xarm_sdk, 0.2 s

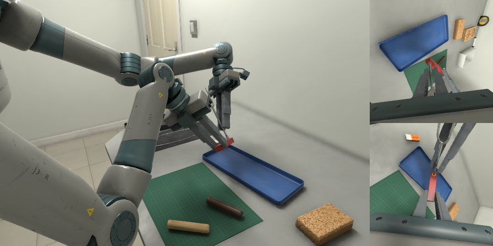R 599 33 130, 60 -10 -79, 63 -55 55, 21. L 652 100 148, -30 -61 -74, 16 -79 59, 16. Camera 320 -512 476, 29 86 -41, 94 -34 -6
right.set_servo_cartesian([599.2, 32.5, 130.0, 145.1, -15.5, 59.3])
right.set_gripper_position(138)
left.set_servo_cartesian([651.6, 100.4, 147.9, 141.5, 19.3, -3.4])
left.set_gripper_position(105)

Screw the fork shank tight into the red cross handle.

right.set_servo_cartesian([599.2, 32.4, 129.8, 145.1, -15.6, 59.3])
right.set_gripper_position(0)
left.set_servo_cartesian([651.0, 104.0, 144.6, 136.4, 40.2, 23.3])
